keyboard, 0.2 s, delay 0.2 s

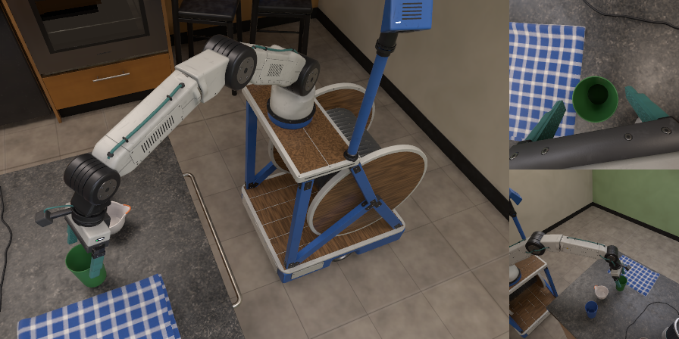R -363 831 438, -29 93 -25, -65 0 76, 100. Camera 938, 2 77 64, 100 -3 0

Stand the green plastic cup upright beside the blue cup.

> a3 f11 s3
